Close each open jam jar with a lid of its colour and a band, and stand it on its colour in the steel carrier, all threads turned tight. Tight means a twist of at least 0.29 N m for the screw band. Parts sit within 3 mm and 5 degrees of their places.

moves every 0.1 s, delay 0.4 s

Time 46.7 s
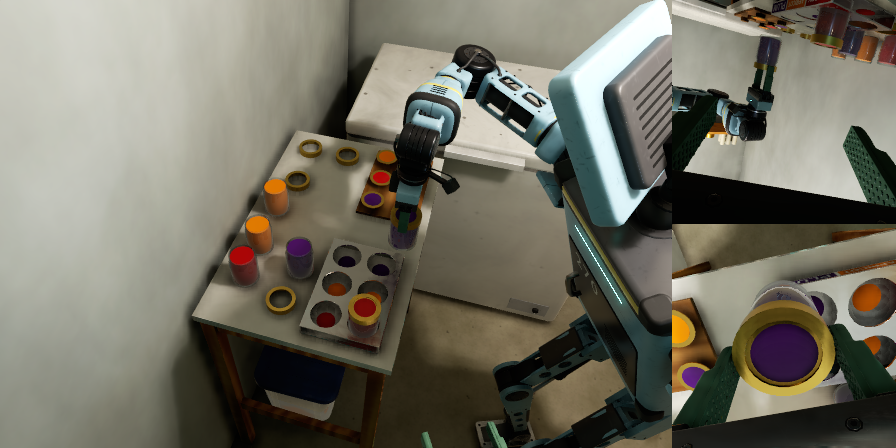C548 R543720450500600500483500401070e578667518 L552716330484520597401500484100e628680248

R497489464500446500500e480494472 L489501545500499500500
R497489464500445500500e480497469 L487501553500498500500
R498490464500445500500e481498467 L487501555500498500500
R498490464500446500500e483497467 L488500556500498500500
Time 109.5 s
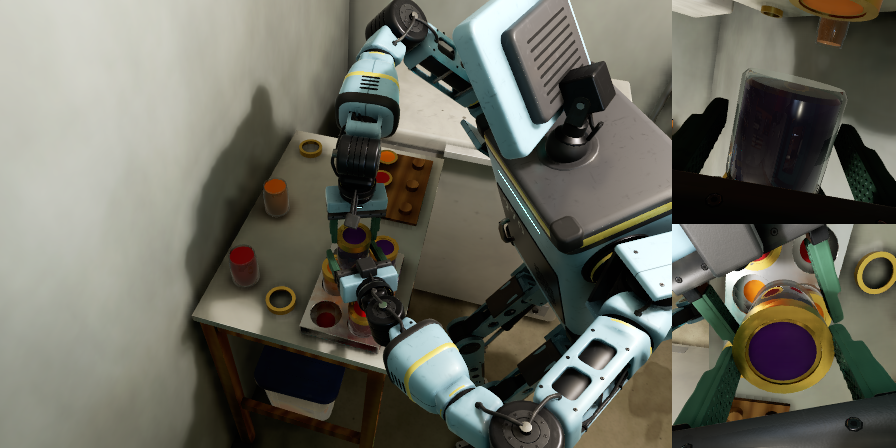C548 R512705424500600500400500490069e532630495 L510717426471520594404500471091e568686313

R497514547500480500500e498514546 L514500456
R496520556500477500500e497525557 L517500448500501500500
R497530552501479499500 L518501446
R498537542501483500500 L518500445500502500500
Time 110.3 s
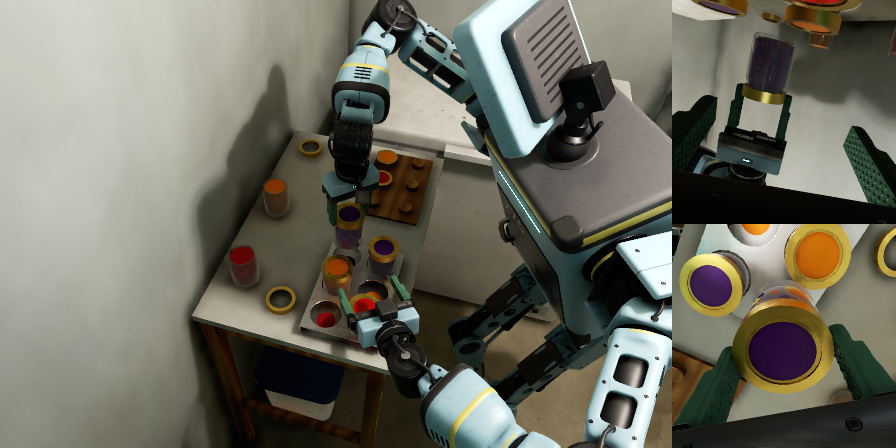C548 R510717450500600500412500453069e530639519 L519717399471520594404500471100e586684298

L515500456500502500500
L511500467
L506500481
hold
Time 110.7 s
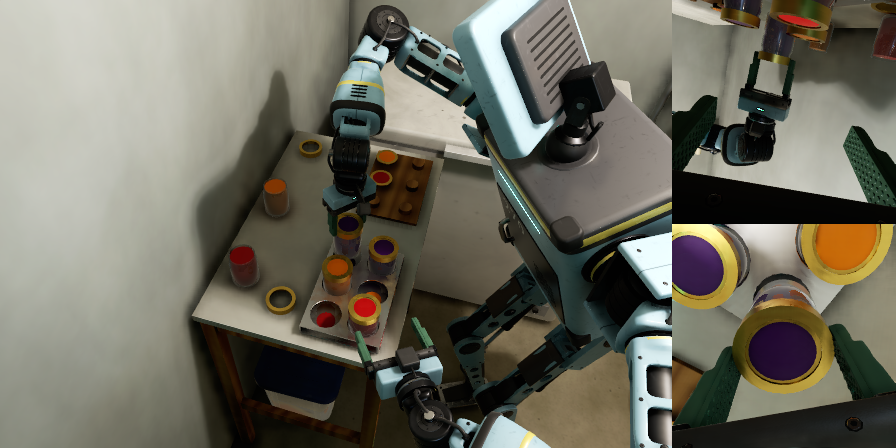C548 R510729453500600500415500448069e528647523 L527717375474520594404500473100e604682290

hold
hold
hold
hold
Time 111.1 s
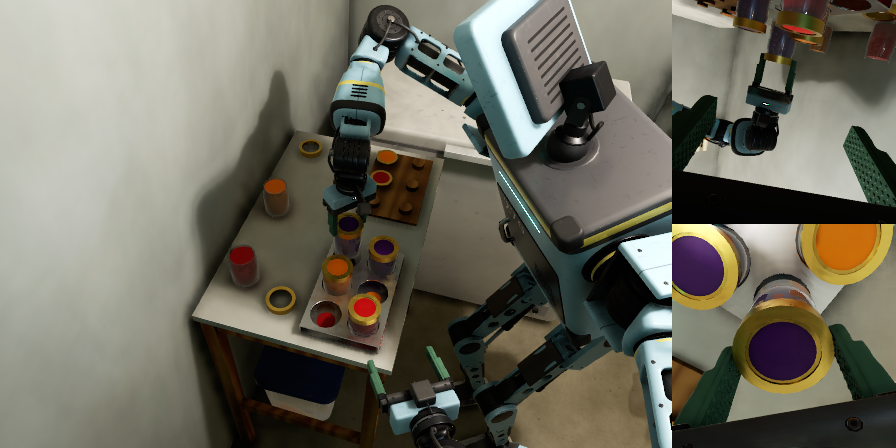C548 R510729453500600500415500448069e528647523 L531717363475520595403500475100e614682288

R500498499
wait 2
L500500500
R500499500500499500500
R500501500
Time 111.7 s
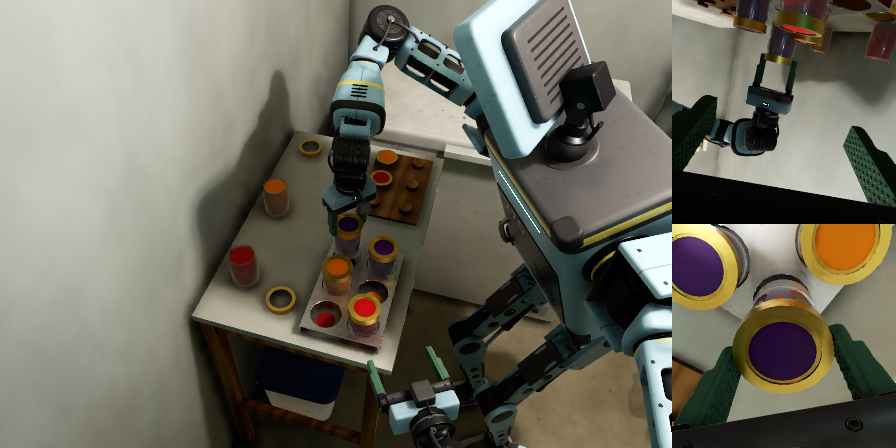C548 R510729453500600500415500448069e528647523 L531717363475520595403500475100e614682288

R501508501500500499500
R501517501e496506495
R501524501501500499500e494508493 Le499497500
R500525500e493511494
R500520500500500500500e494513496
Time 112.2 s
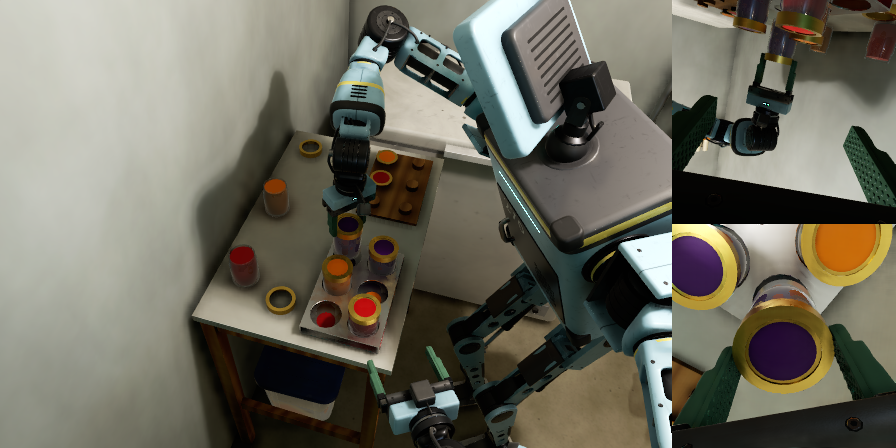C548 R510730453500600500415500447069e528647522 L531717363475520595403500475100e614682288

R501513500e496512500
R501505500
R500500500
hold
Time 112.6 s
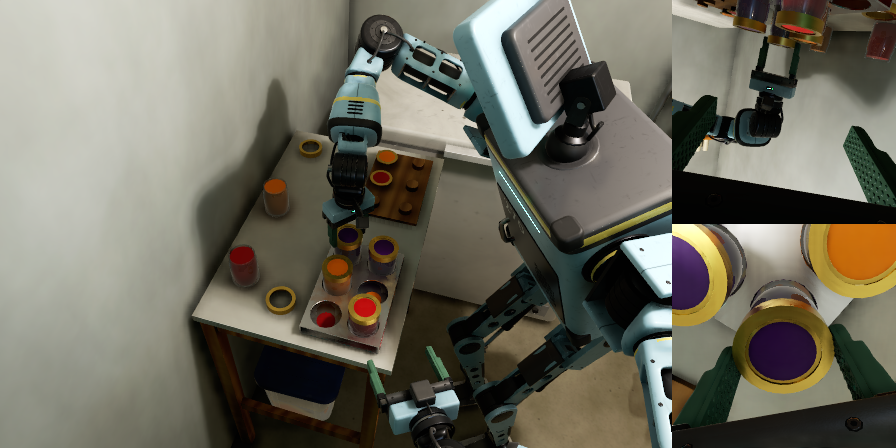C548 R510741454501600501415501447069e525651520 L531717363475520595403500475100e614681288

hold
R500501500500501500511
hold
hold
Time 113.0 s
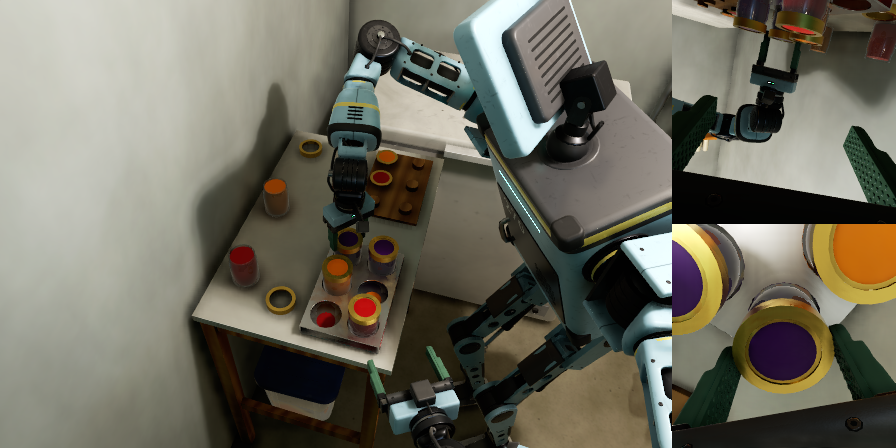C548 R511743454501600500415501447069e524654520 L531717363475520595403500475100e614681288

R500498500
R501487503500499500500
R501476510500498500500
R504479531500496500500
R508489550500494500500e526510555
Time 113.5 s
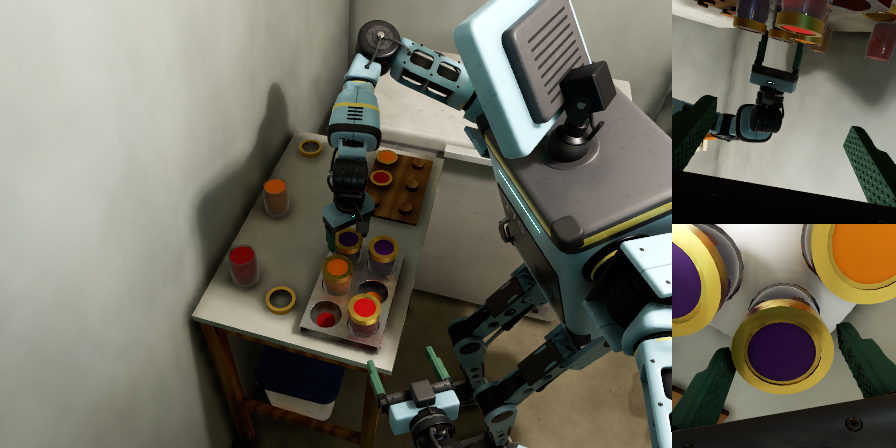C548 R510743454501600500414501448080e524654520 L531717363475520595403500475100e614681288

R511497560500493500500e532526562
R512501562500493500500e539530560
R514504561501493500500e545530555
R516506559501493500500e550533550
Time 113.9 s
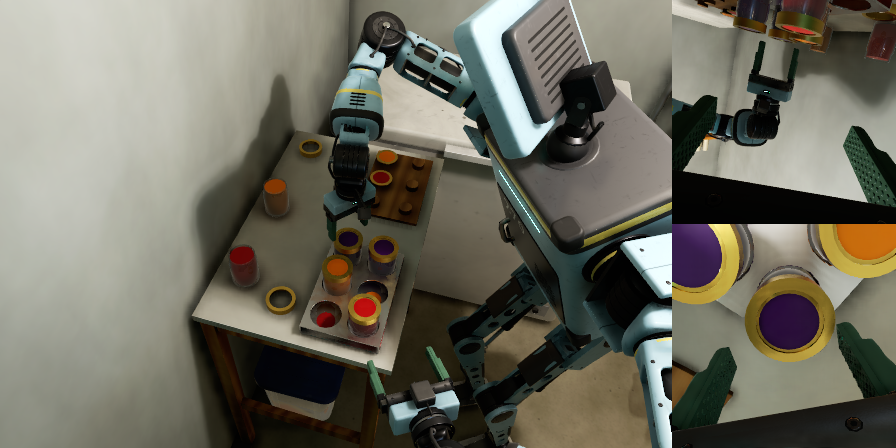C548 R511736460501600500416501445080e529652528 L531717363475520595403500475100e614681288

R518507561501493500500
R519509561501493499500
R521510559501493499500
R522510558501493500500
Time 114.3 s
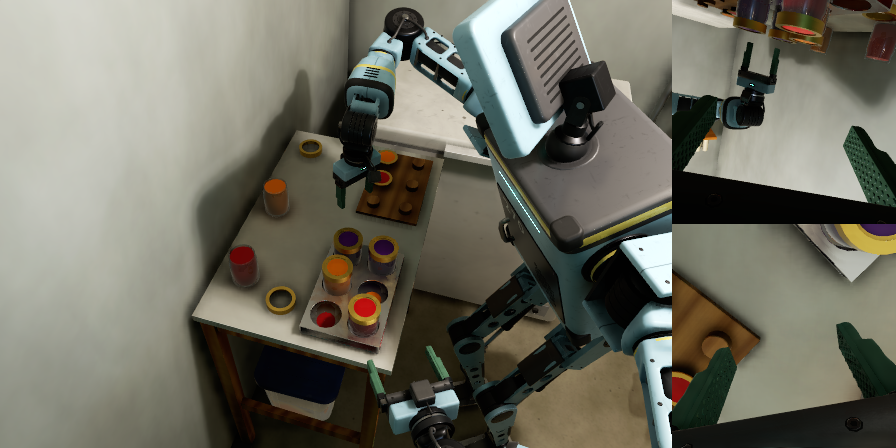C548 R517736486500600500423500437080e545664555 L531717363475520595403500475100e614681288

R524512557501493500500e567535513
R525513556501493499500e565533506
R526514555501493499500e563527500
R526515551501493500500e557519495
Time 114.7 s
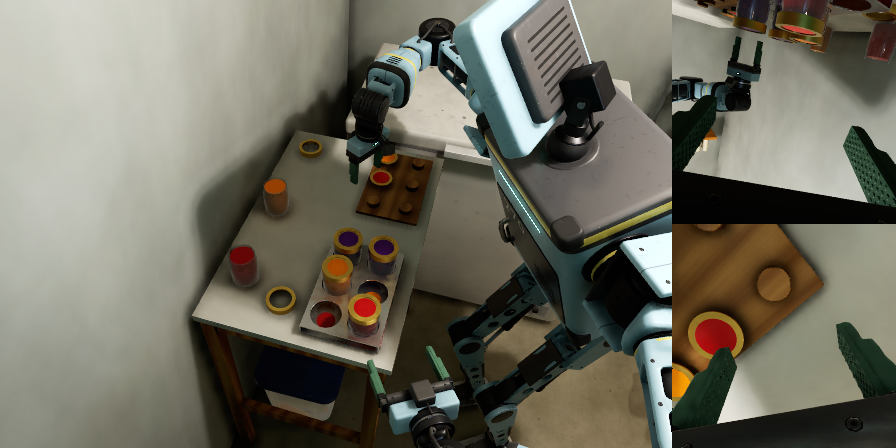C548 R525739511500600499430500428080e572679572 L531717363475520595403500475100e614681288

R521517540501494500500e543511494
R514517526501496500500e526506495
R506511512e511504497
Re502501499
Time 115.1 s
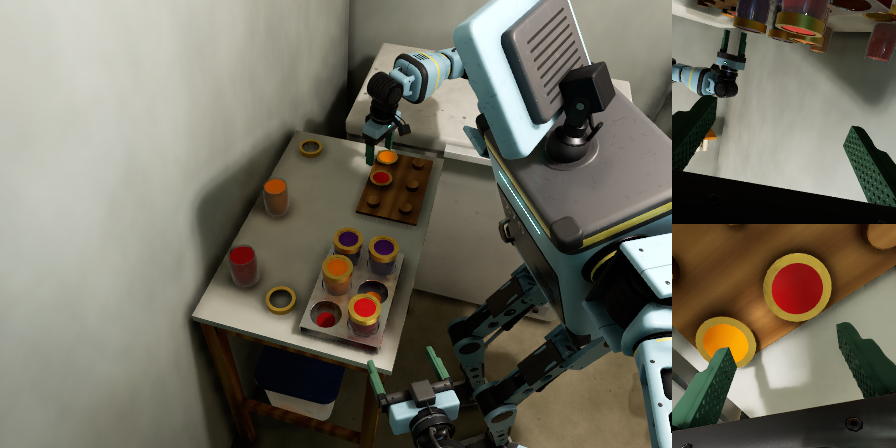C548 R535745536500600499439500421080e601693575 L531717363475520595403500475100e614681288

R499500500500500500500
hold
hold
R500504500
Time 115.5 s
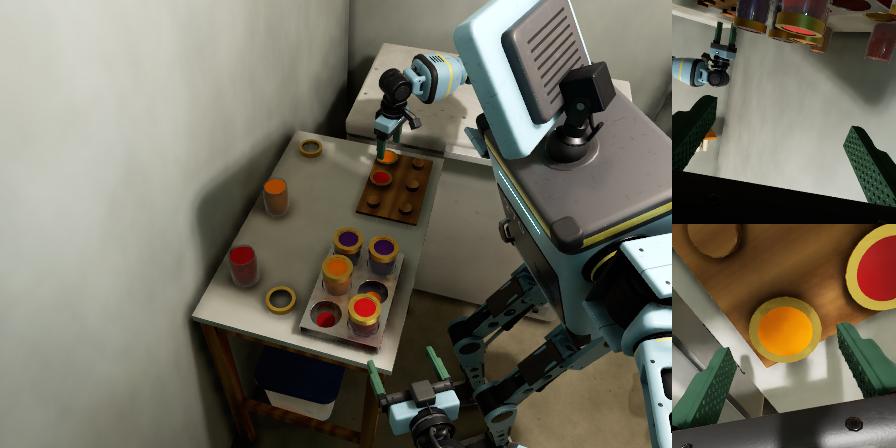C548 R542751548500600500444500417080e614697573 L531717363475520595403500475100e614681288

R499509500
R499515500
R500519500
R500513500e499501500
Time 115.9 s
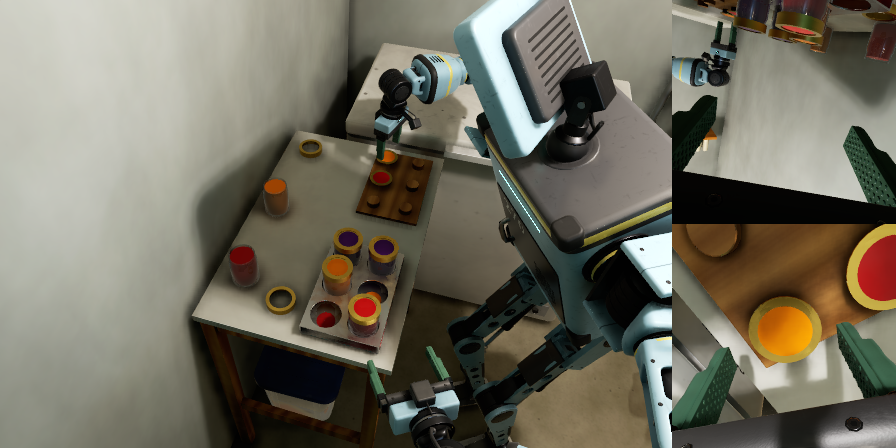C548 R542751548500600500444500417080e614696573 L531717363475520595403500475100e614681288

Re500504499
R500500500
hold
hold
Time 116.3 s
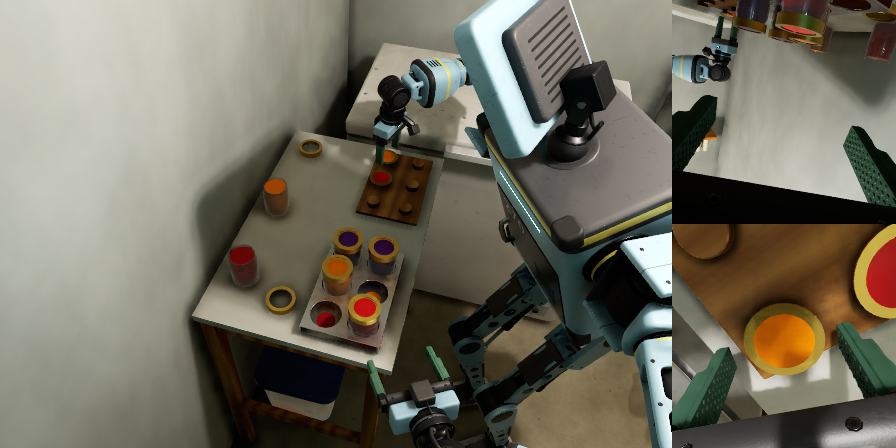C548 R542757548500600500443500417080e614696573 L531717363475520595403500475100e614681288

hold
R500500500500500500481
R500500500500501500500
hold
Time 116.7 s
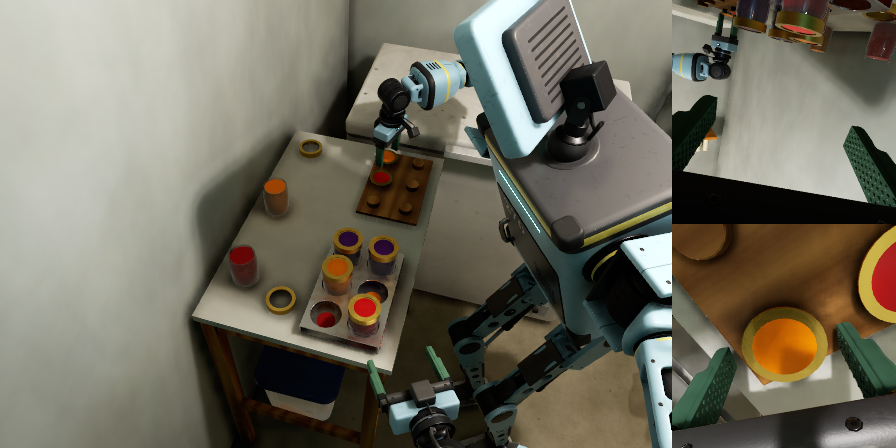C548 R542758548500600500444500417080e614697573 L531717363475520595403500475100e614681288

hold
hold
R499498499
R494487496500497500500
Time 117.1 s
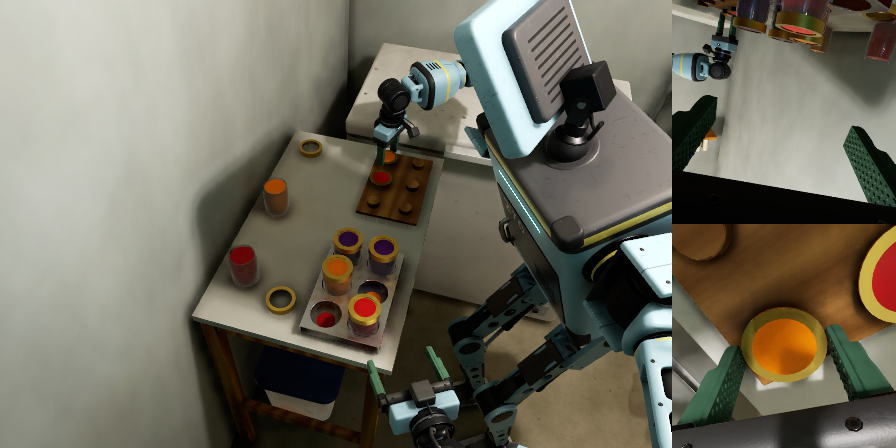C548 R542759548500600500443500418063e614697573 L531717363475520595403500475100e614681288

R486476492500493500500
R471474482500488499500e460490506
R455476473500484499500
R447479470500482500500
R446482468500482500500
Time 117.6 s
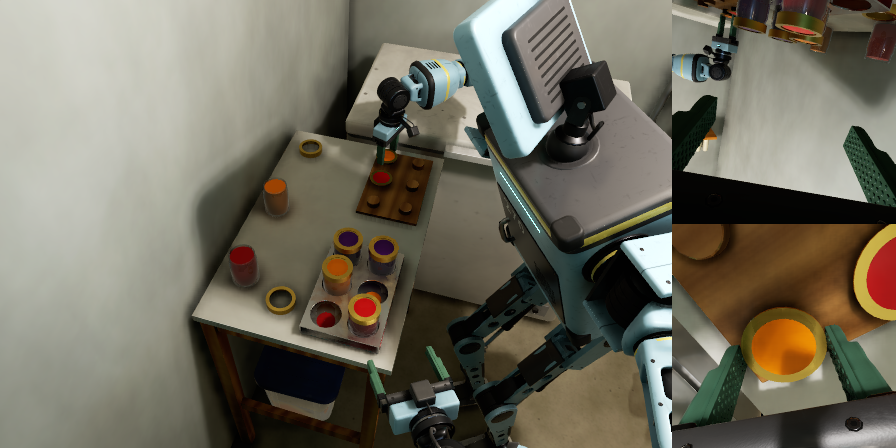C548 R540756547500600500444500417063e613696573 L531717363475520595403500475100e614681288

R446483467500482500500
R446484467500482500500
R446486467500482501500e441471476
R445486467499481501500e444472469
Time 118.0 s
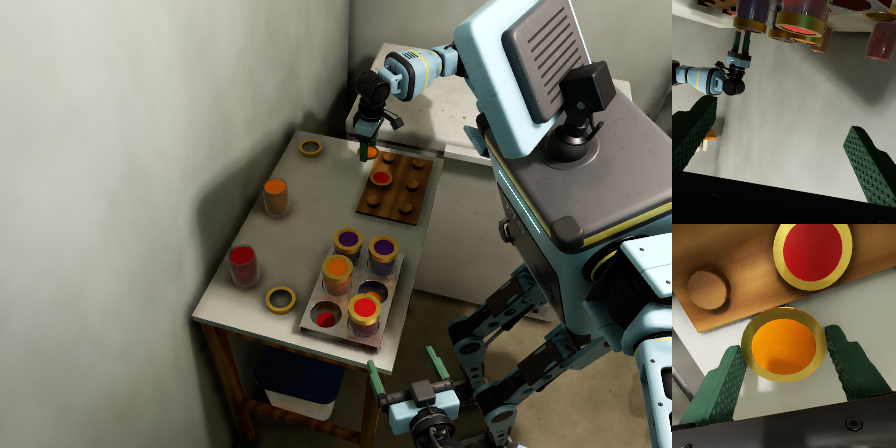C548 R524746537500600500464500407063e590688575 L531717363475520595403500475100e614681288

R445486467500482500500e447475464
R447489467500482500500e451480460
R446490467500482501500e453486456
R448491468500483501500e459491455
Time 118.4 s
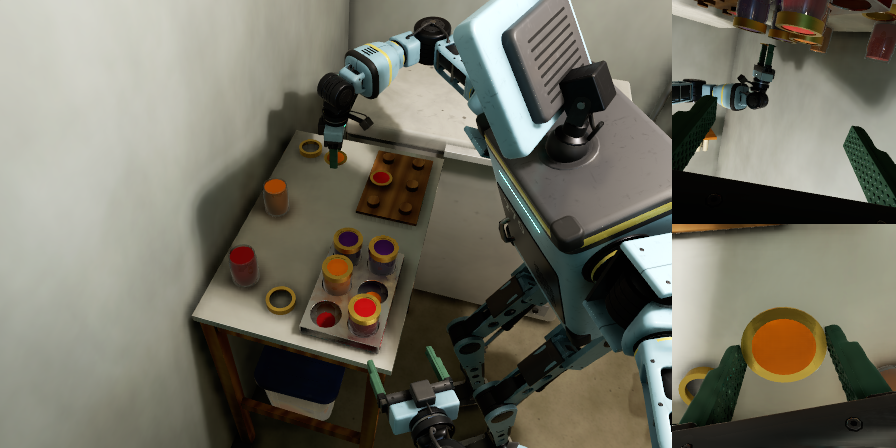C548 R500739523501600500490500400063e562674567 L531717363475520595403500475100e614681288

R460498475500486500500
R472502483500489500500
R486503493500494501500
hold
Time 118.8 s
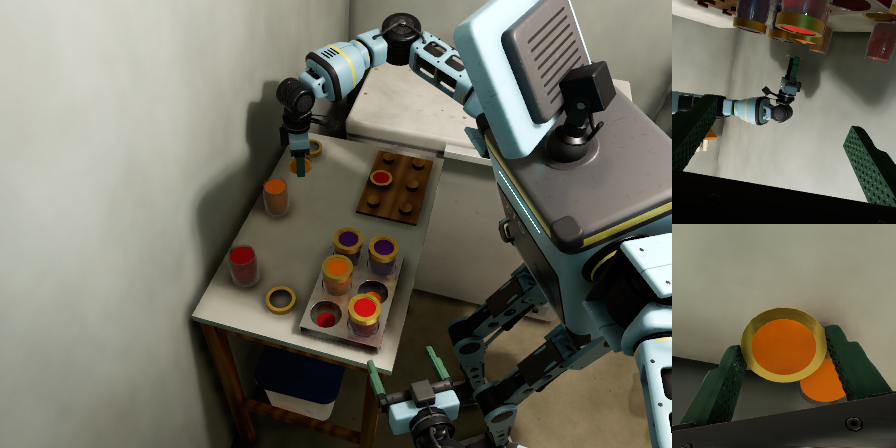C548 R476734509500600500518500402063e539665549 L531717363475520595403500475100e614681288

R500500501
hold
R500501500
R499510500
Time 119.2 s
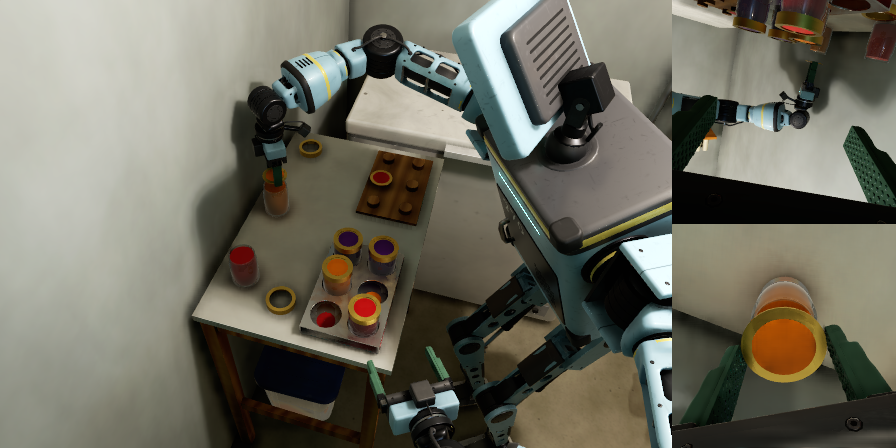C548 R463734501501600500534500406063e529665536 L531717363475520595403500475100e614681288

R499519500500500501500
R499519500
R500512500
R500505500
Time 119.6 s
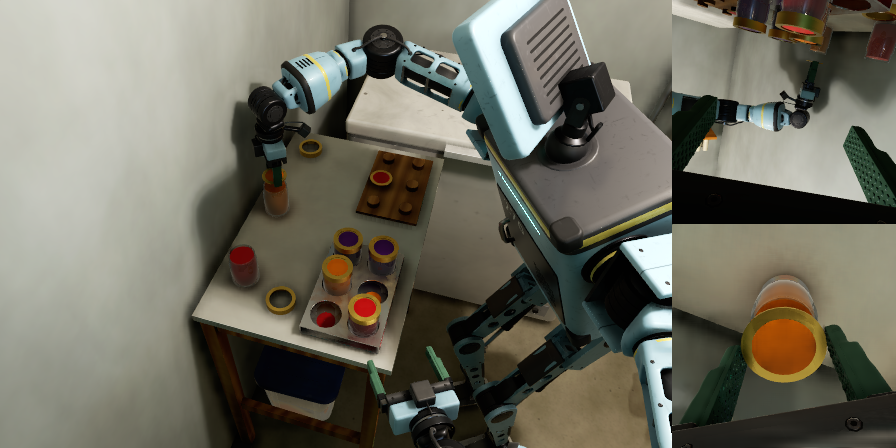C548 R463734501500600500534500406063e530665536 L531717363475520595403500475100e614681288

hold
hold
R500500500500501500523
hold
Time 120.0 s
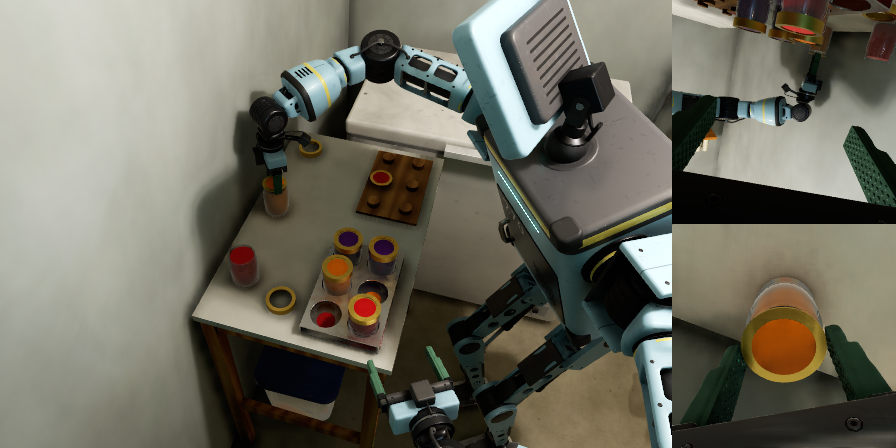C548 R463741501499600500534500406063e529668536 L531717363475520595403500475100e614681288

R500500500500501500500
R500498501
R501488504500497500500
R503479510500493500500e506489507
R510482527500488500500
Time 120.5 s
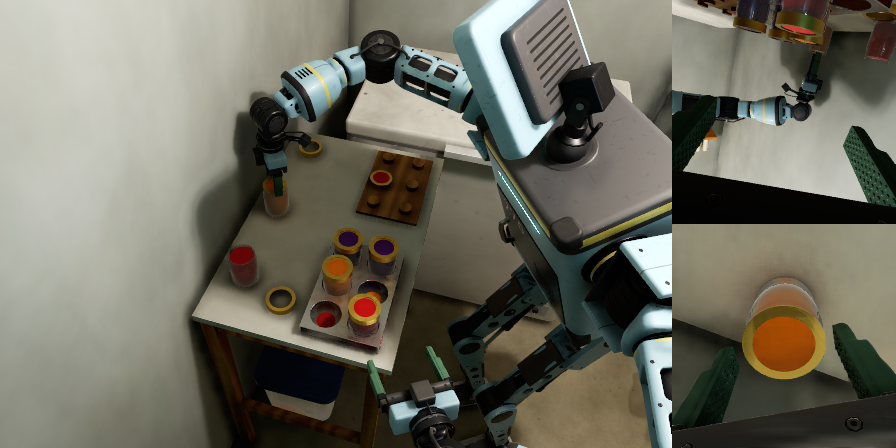C548 R463741501499600500533500406081e529669536 L531717363475520595403500475100e614681288

R516492545501485499500
R518503555501483499500
R518508555500482499500
R519513554500481499500e527509528
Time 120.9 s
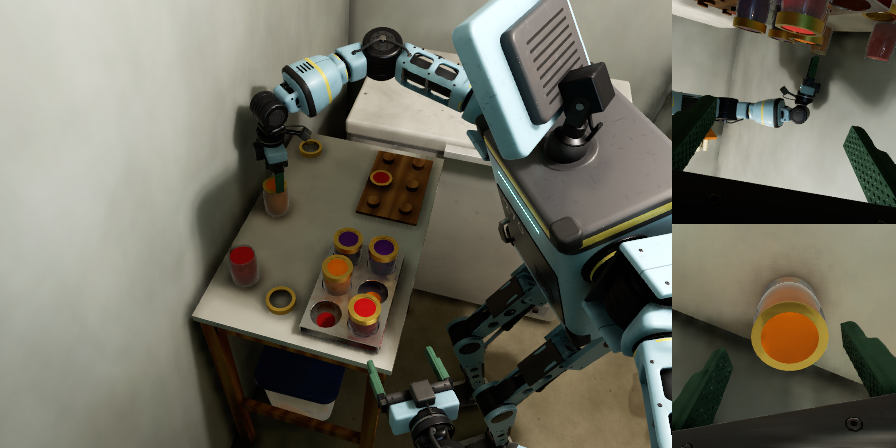C548 R463736503499600500537500407086e530666538 L531717363475520595403500475100e614681288

R519516553500481499500e526510524
R518518552500482500500e524510521
R518521553501482500500
R518524551501481499500
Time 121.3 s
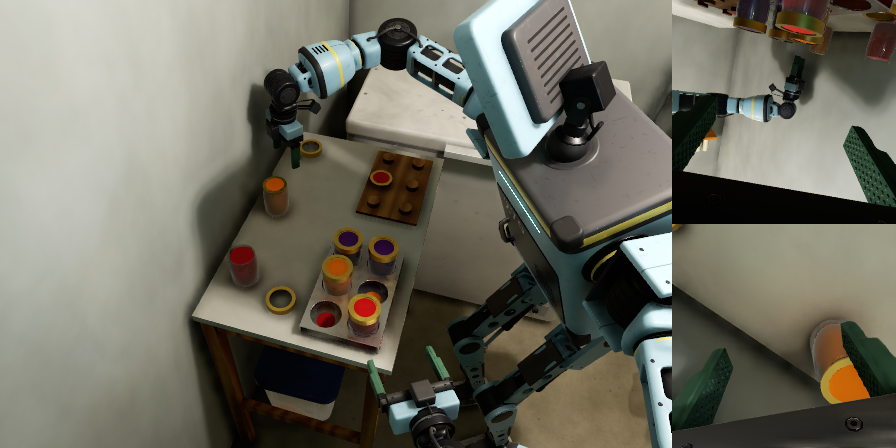C548 R471736524499600500559500419086e541669552 L531717363475520595403500475100e614681288

R516526546500482499500
R511525533500486500500
R507522519501490500500
R503513508
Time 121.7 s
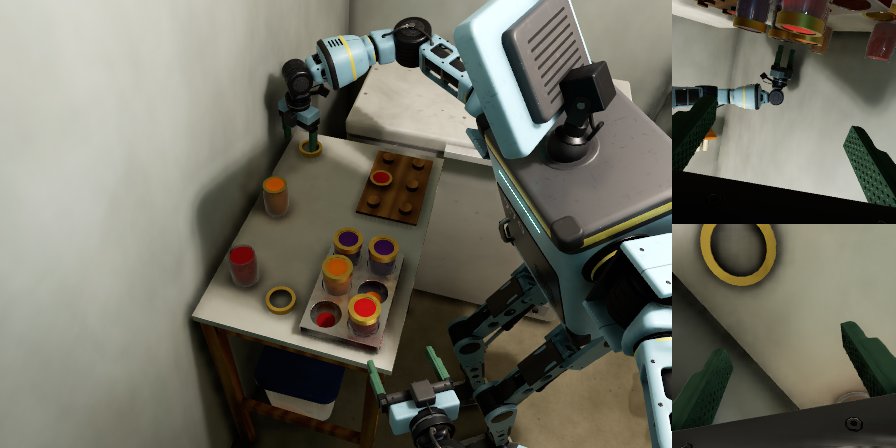C548 R479744547499600500579500439086e552673561 L531717363475520595403500475100e614681288

R501505502500498500500
hold
hold
R499507500
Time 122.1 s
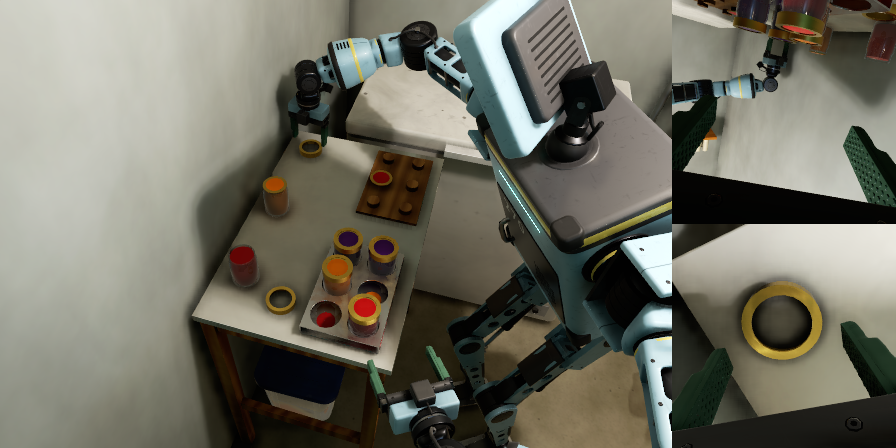C548 R484754562500600500591500458086e557677565 L531717363475520595403500475100e614681288

R499515500
R499521500
R500520500
R500513500
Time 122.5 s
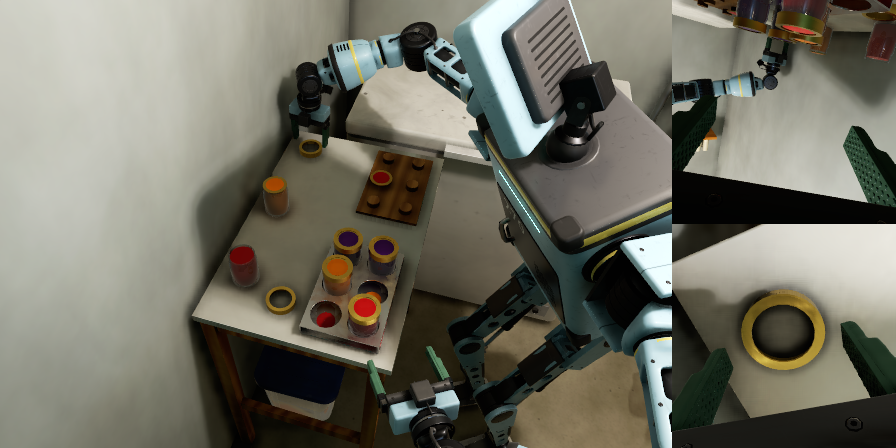C548 R484756563500600500591500459086e557678565 L531717363475520595403500475100e614681288

hold
hold
hold
R500500500500501500472
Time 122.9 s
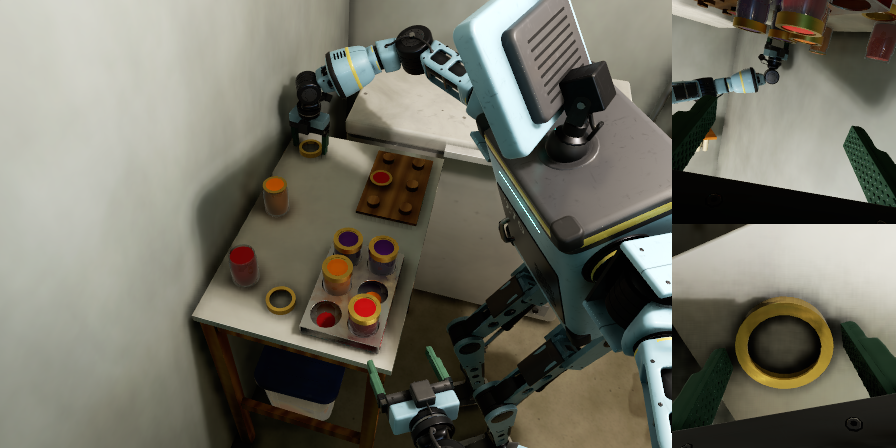C548 R484764563500600500591500459086e555680563 L531717363475520595403500475100e614681288

hold
hold
hold
hold
R500498500
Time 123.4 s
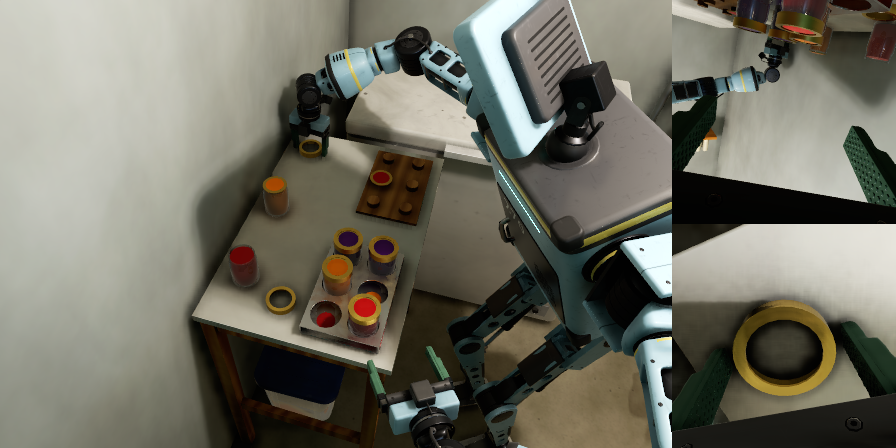C548 R484764563500600500591500458085e554680563 L531717363475520595403500475100e614681288

R500486499500497500500
R498472494500493500500
R493463481500488500500
R488459467500484499500
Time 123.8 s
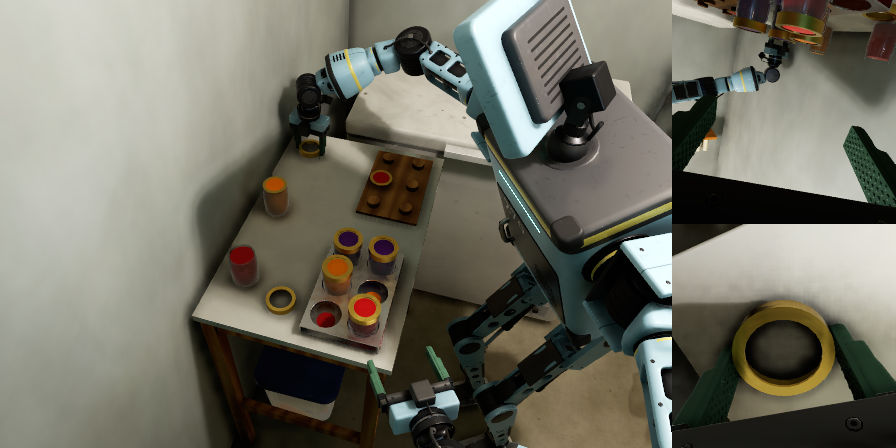C548 R484764563500600500591500458070e554680563 L531717363475520595403500475100e614681288

R485463456500482499500
R483469450500481500500
R481475446500481500500
R481479444500481500500e473487478
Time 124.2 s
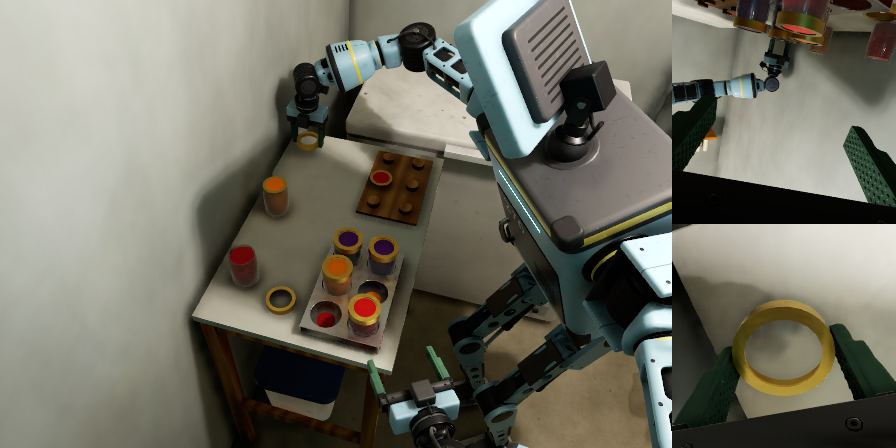C548 R482752557500600500596500471070e556678564 L531717363475520595403500475100e614681288

R481484443500481500500e471487474
R480487443500481500500e471491471
R481492443500481500500e471493468
R482496445500482500500
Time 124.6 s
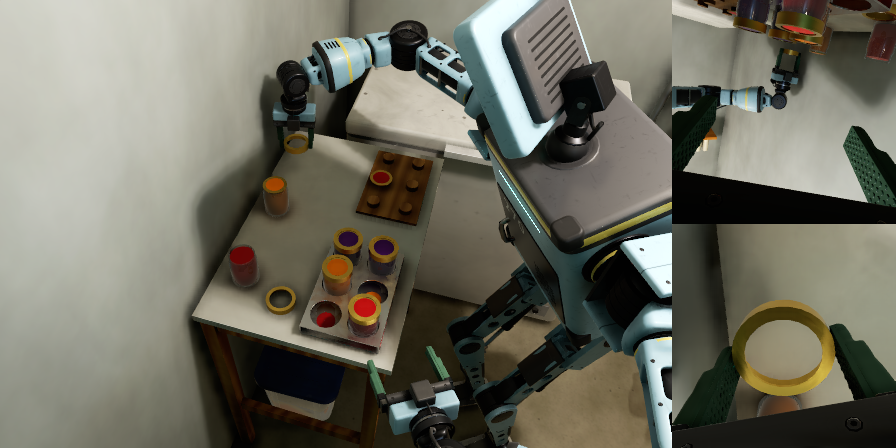C548 R474739535500600500600500499070e548673559 L531717363475520595403500475100e614681288

R486505458499486500500
R491512474499490500500
R496510489500494500500
R499504497
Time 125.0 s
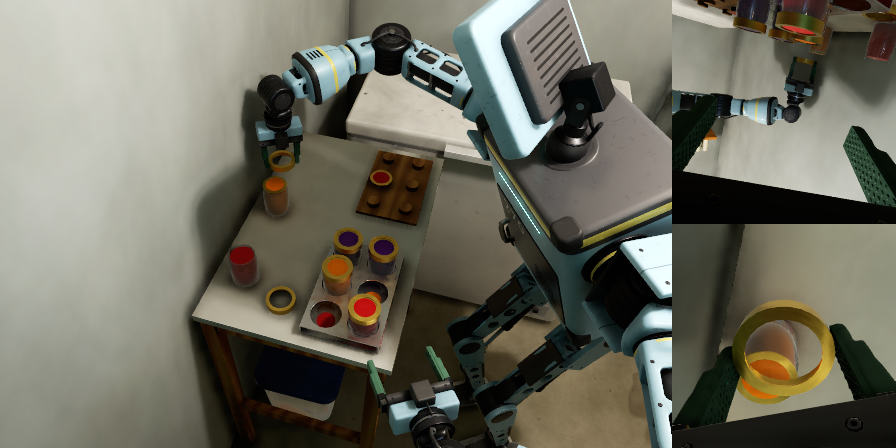C548 R466734511500600500596500528070e536669546 L531717363475520595403500475100e614681288

hold
hold
R500505500
R500509500
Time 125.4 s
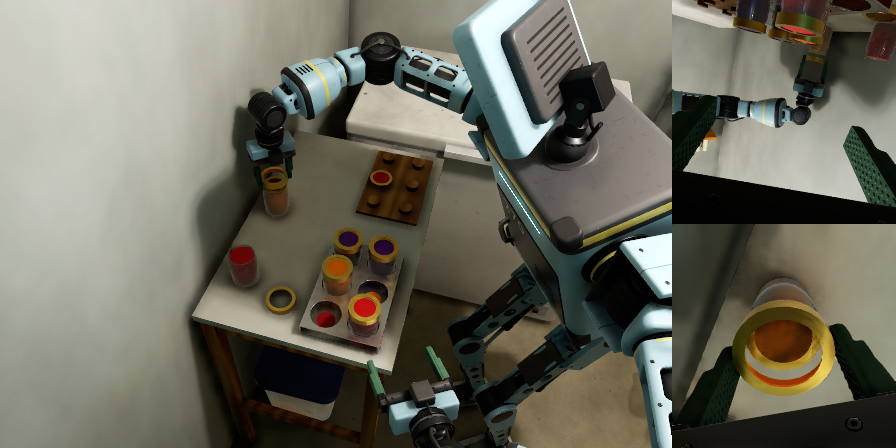C548 R463737501500600500591500540070e529670537 L531717363475520595403500475100e614681288

R500509500
R500507500
R500505500
R500504500
R500503500
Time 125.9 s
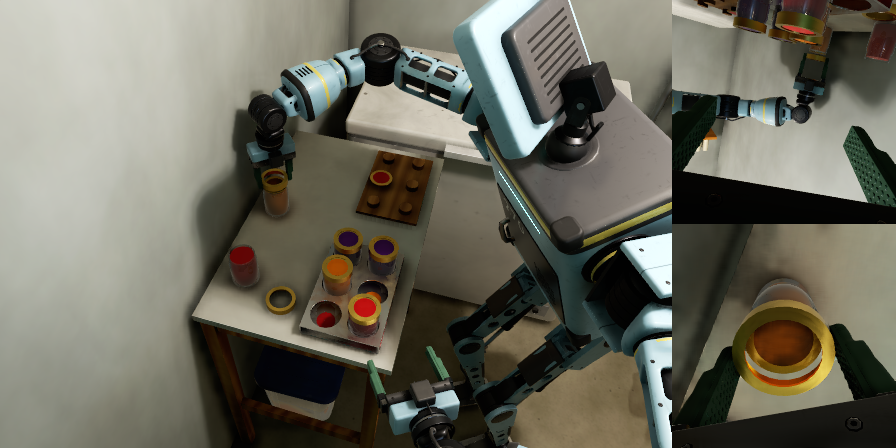C548 R463739501500600500592500540070e529671537 L531717363475520595403500475100e614681288

hold
hold
hold
R500502500500511500500
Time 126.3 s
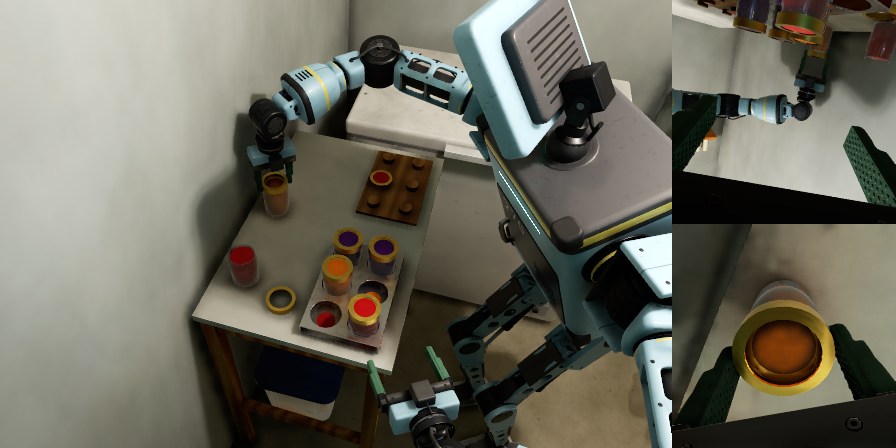C548 R463742501500600500592500540070e529672536 L531717363475520595403500475100e614681288

R500505500500524501500e499499499
R500504499500539501500e499497498
R500502500500551501500e499496498
R499502500499556501500
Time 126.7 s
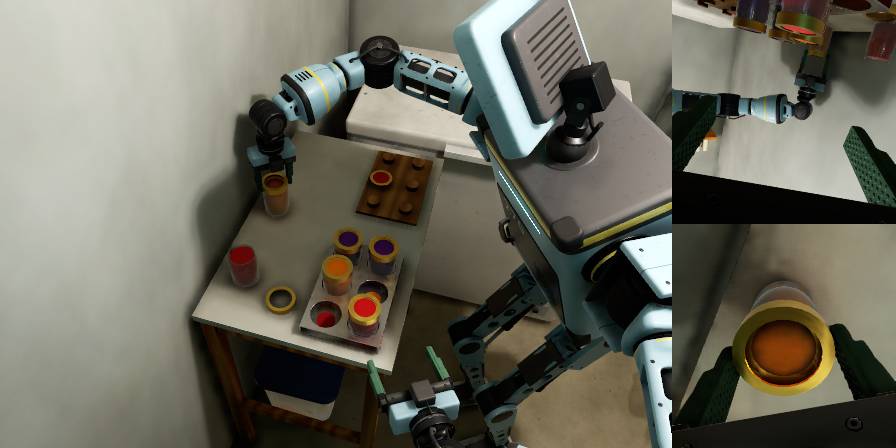C548 R463742501500600500592500539070e529672536 L531717363475520595403500475100e614681288

R498502501499556501500
R498502501500557501500e500498499
R499502501500557501500
R499502501500556501500e500496499
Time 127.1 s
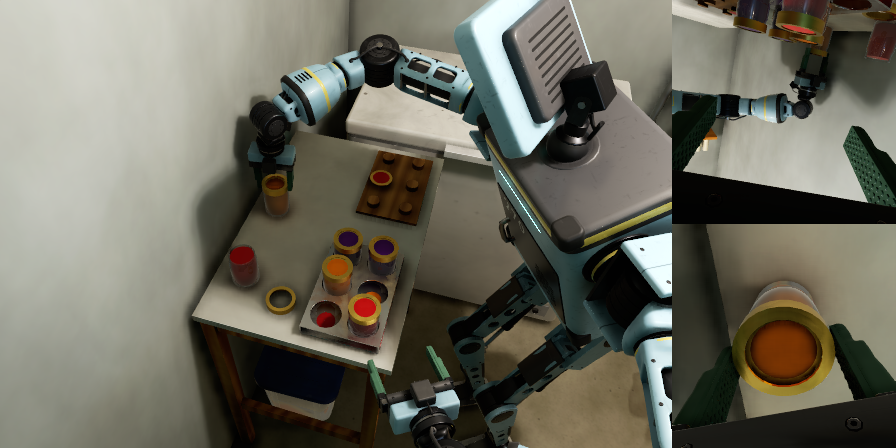C548 R463743500500600500597500477070e528671536 L531717363475520595403500475100e614681288

R499501501500557501500
R499501501500557502500
R499501501500556502500e500496500
R499501501500557501500
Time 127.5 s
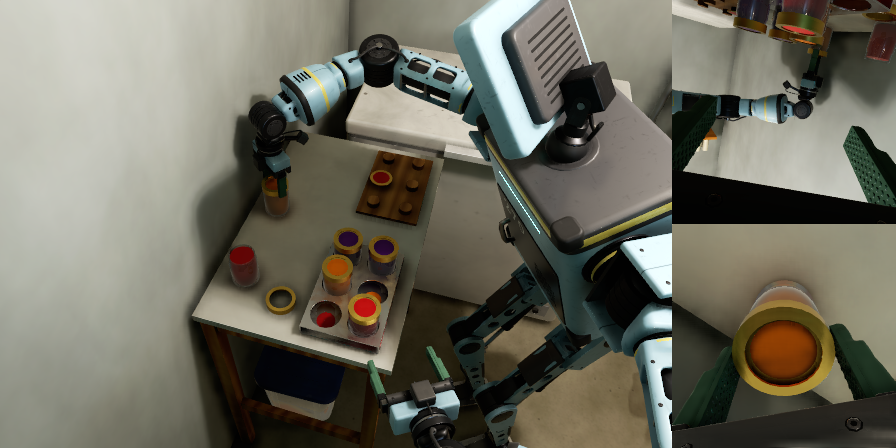C548 R463743501501600500547499412070e528671535 L531717363475520595403500475100e614681288

R500501500500557501500
R500501500500557501500e500496499
R500501500500556501500
R500501500500557501500
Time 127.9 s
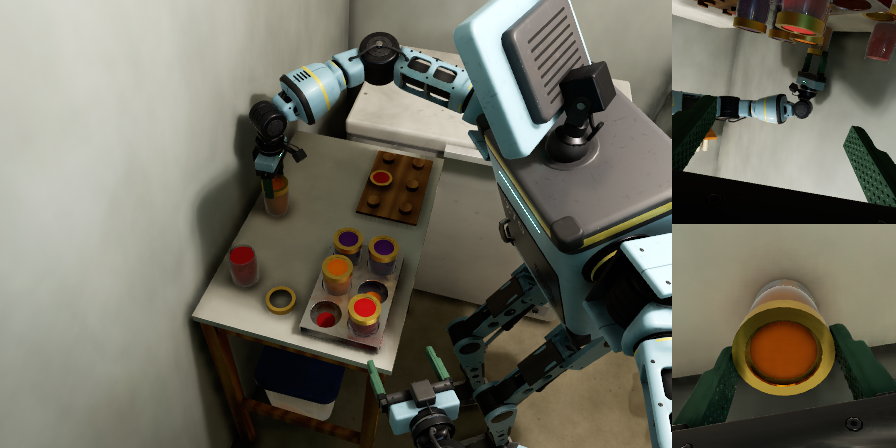C548 R463744501500600500465500406070e528669535 L531717363475520595403500475100e614681288

R500501500500557502500e500494499
R499501500500557502500
R499500500500552502500
R499500500500533502500
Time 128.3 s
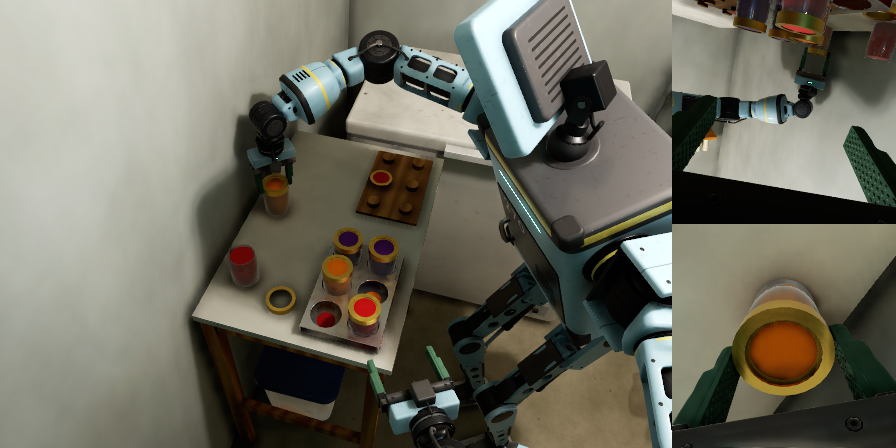C548 R463744501501600500406501465070e528668535 L531717363475520595403500475100e614681288

R499500500500512501500
R499500500500502501500
hold
R499498500500498501500
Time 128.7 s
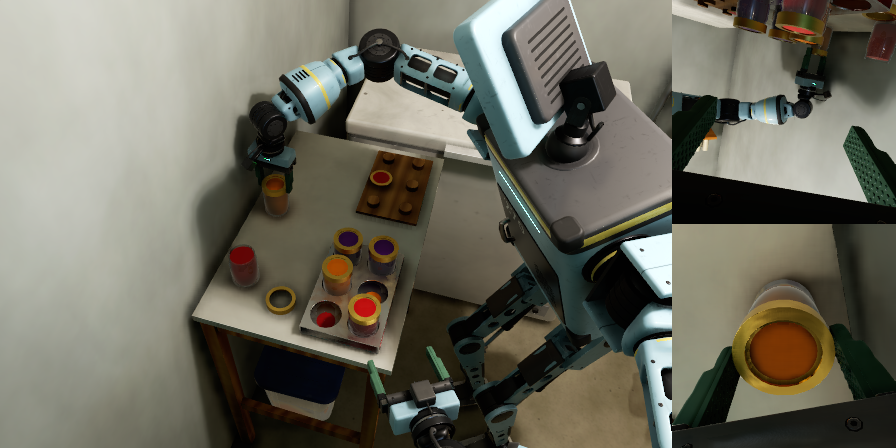C548 R463744501501600500409501541070e528667534 L531717363475520595403500475100e614681288

R500488498500488501500
R503476494500475500500e504487502
R509471486500461500500e504485502
R513473479500449500500e504489502
